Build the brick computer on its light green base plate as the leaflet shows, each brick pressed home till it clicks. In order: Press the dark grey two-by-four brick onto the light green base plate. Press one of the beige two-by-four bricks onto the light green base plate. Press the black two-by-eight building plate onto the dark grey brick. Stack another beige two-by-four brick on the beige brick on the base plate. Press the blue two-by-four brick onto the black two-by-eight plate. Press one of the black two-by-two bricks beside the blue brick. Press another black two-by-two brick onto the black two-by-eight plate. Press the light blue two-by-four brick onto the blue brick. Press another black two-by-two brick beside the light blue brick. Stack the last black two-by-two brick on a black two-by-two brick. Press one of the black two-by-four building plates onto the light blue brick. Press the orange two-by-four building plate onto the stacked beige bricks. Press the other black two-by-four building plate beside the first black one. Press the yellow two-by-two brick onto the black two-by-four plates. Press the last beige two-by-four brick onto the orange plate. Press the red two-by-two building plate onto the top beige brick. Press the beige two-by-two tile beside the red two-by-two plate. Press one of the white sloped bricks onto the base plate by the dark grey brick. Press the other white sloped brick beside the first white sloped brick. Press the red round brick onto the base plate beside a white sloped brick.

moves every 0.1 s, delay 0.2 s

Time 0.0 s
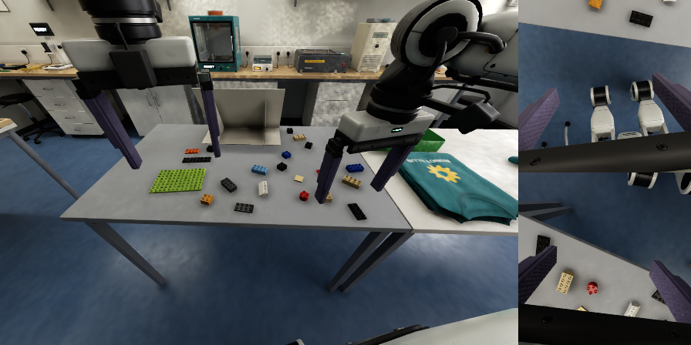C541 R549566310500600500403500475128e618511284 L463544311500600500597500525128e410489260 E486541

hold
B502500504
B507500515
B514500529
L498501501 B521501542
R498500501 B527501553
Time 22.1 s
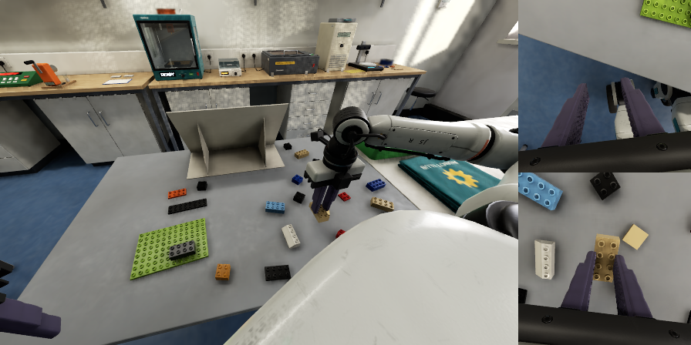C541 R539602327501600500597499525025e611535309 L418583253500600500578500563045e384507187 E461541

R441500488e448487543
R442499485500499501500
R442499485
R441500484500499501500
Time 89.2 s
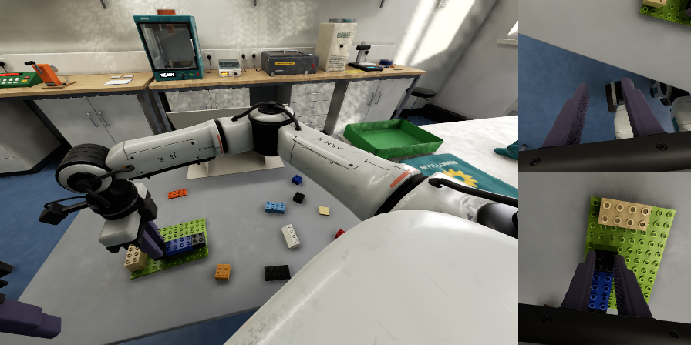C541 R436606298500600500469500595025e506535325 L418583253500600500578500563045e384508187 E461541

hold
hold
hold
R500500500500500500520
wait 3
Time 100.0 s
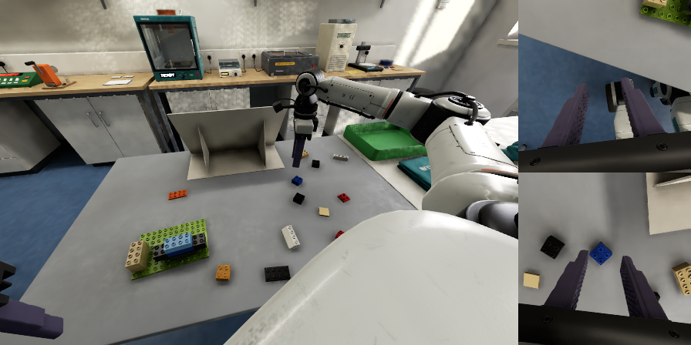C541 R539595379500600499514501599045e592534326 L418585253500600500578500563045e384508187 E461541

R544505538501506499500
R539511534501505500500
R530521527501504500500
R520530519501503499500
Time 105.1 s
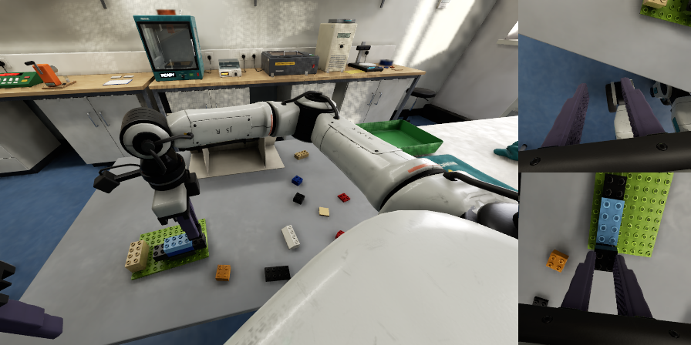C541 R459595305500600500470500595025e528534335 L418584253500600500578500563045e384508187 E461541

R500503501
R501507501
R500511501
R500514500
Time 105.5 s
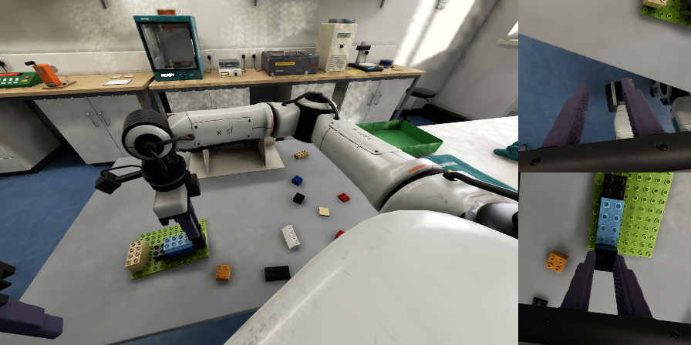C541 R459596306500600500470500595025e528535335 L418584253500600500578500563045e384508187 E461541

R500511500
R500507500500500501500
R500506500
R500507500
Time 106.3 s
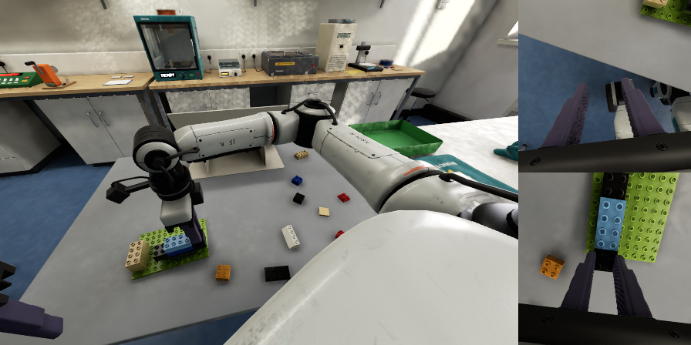C541 R459602306500600500470499595025e528538335 L418584253500600500578500563045e384508187 E461541

R500509500
hold
R500509500
hold
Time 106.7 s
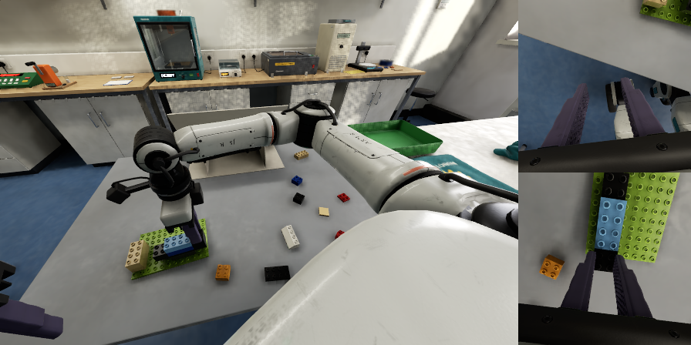C541 R459602306500600500470500595025e528538335 L418584253500600500578500563045e383508187 E461541

hold
R500504500
R500501500
R500500500
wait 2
R500500500500500500520
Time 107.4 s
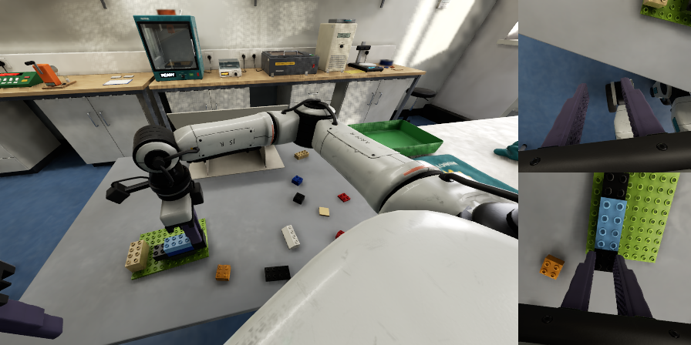C541 R459602306500600500470500595025e529538335 L418584253500600500578500563045e384508187 E461541

hold
hold
hold
R501499499
R506493499
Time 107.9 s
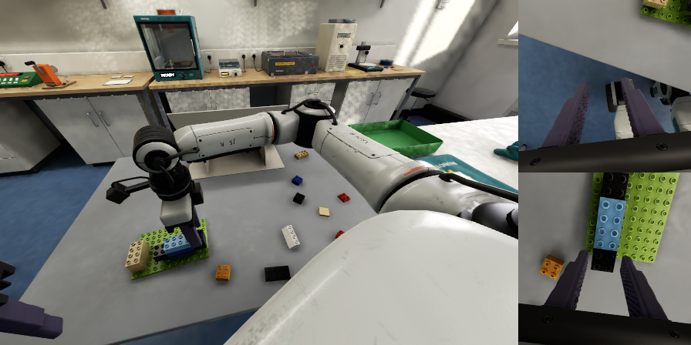C541 R459602306500600500470500595045e529538335 L418584253500600500578500563045e384508187 E461541

R514487498
R529484494
R541484492
R537488493
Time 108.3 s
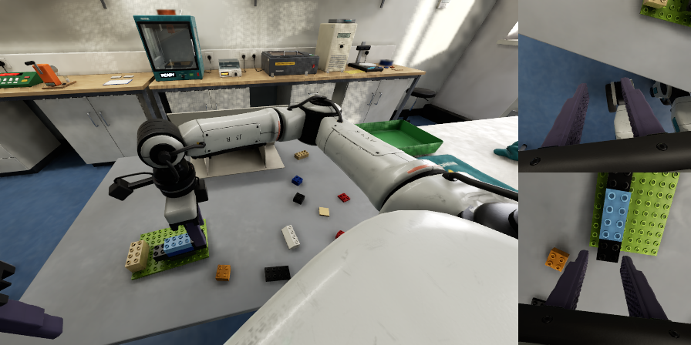C541 R467597304499600500470499595045e534536336 L418584253500600500578500563045e384508187 E461541

R526494495 L500500502500499500500
R512498498 L500501508500496500500
R503499499 L502502518500491500500
R500500500 L503504533500483500500
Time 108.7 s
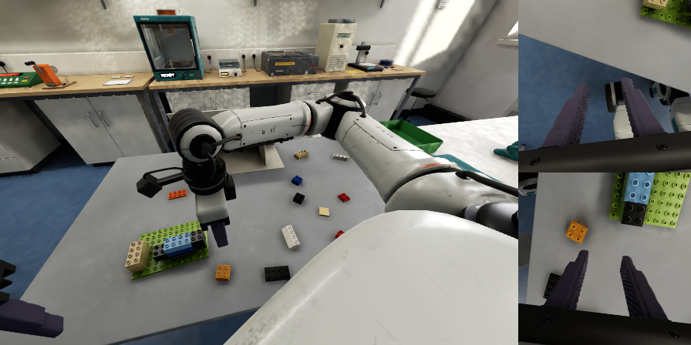C541 R478593302499600501470499595045e543535338 L418584254500600500577499564045e384508187 E461541

L504505547500476500500
L506505555500472500500e515493552
L506506558500470500500
L506506559501469501500
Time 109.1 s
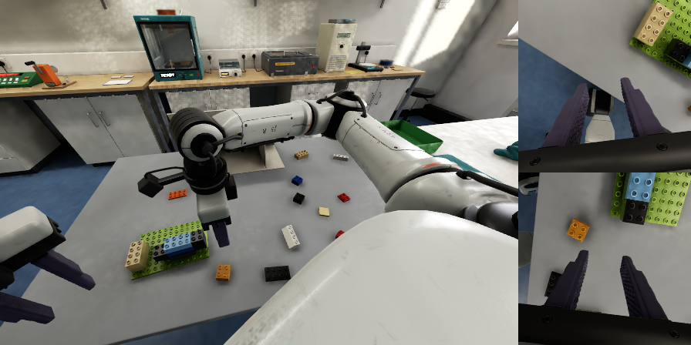C541 R478593302500600500470500595045e544535338 L420586270501600500555500584045e386506201 E461541

L506506559501469501500
L505506557501471500500
L505506552501474500500
L503504538502480501500
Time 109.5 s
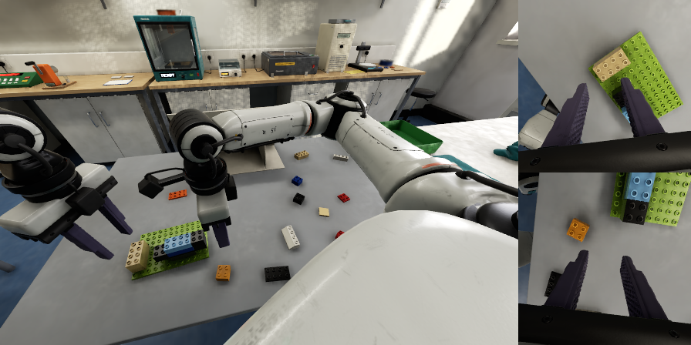C541 R478594302500600500470500595045e544535338 L423589299501600499506501600045e399508230 E461541

L502502523502487501500
L500500511
L499501503501499500500
hold
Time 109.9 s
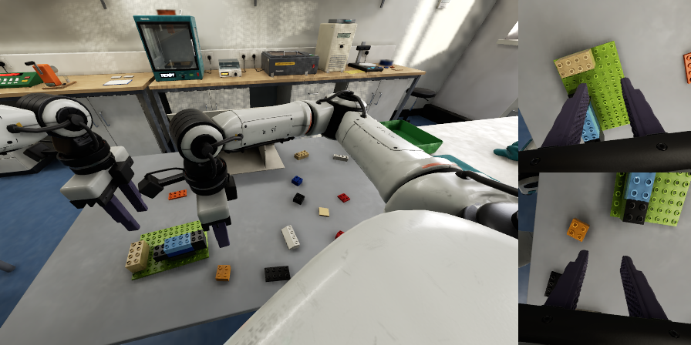C541 R478594302500600500470500595045e544535338 L424590311500600500484500599045e406511239 E461541

L500500500
B499500500
B493500499
B482500498
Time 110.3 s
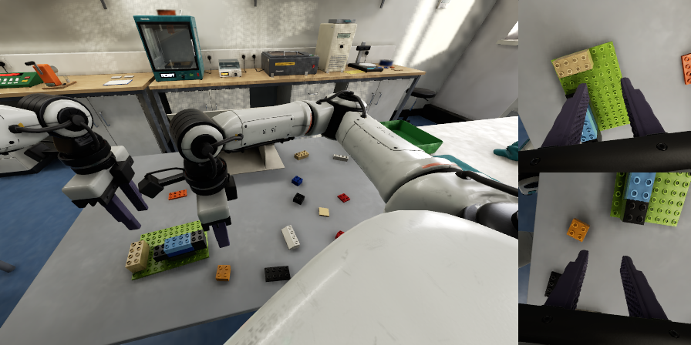C541 R478594302500600500470500595045e544535338 L424591311500600500484500599045e406511239 E461541

B470500496
B459500494
B450500493
B443500492
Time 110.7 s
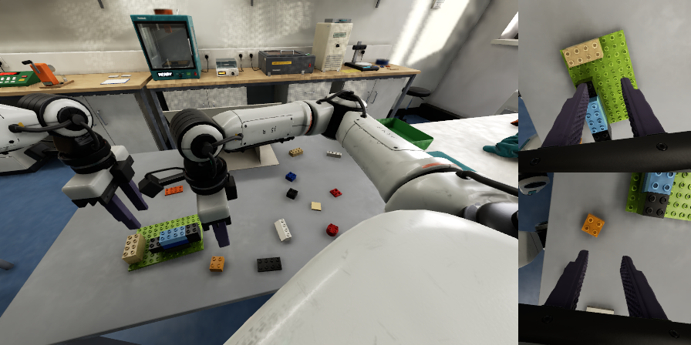C541 R478594302500600500470500595045e542535340 L424591311500600500485500599045e405511240 E461541

B439501492
B438501492
B440501491
B443500492
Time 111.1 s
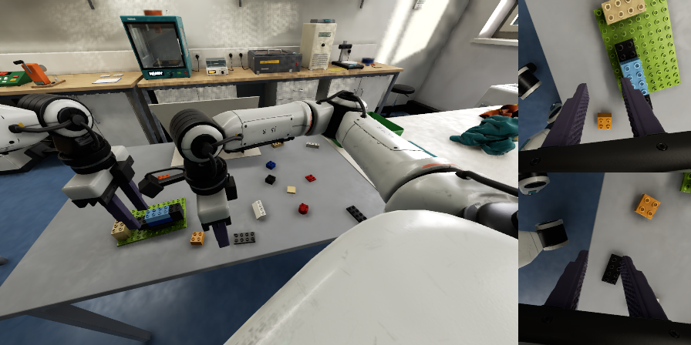C541 R478594302500600500470500595045e544535338 L424590311500600500485500599045e406511239 E461541

B449500493
B458500494
B468500495
B480500497
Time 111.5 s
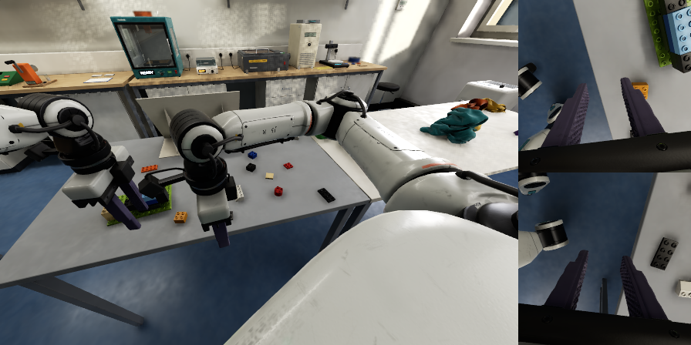C541 R478594302500600500470499595045e542535340 L424590311500600501485499599045e404511241 E461541

B492500498
B502500494
B511500484
B519500472
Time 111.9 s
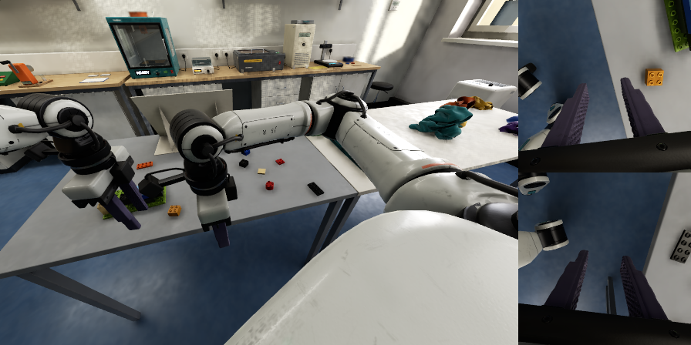C541 R478594302500600501470499595045e544535338 L424590311500600501485499599045e406511239 E461541

R501500501 B525499460
L500501502 B531499450
B536498441
L501500501 B541497434
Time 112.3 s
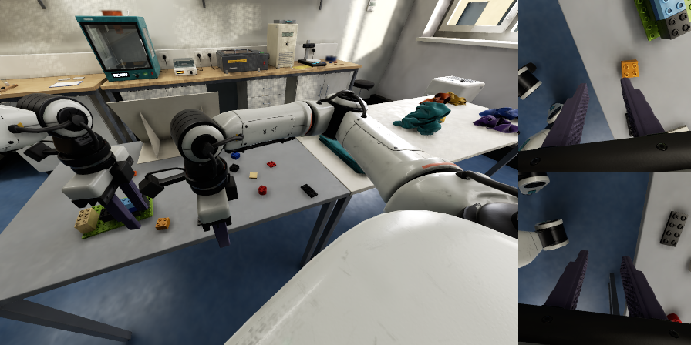C541 R478594302500600500470499595045e544535338 L424590312500600501484499599045e406511239 E461541

R500501501500501500500 B544497429
B546497426
B546497425
R501500500 B545497427
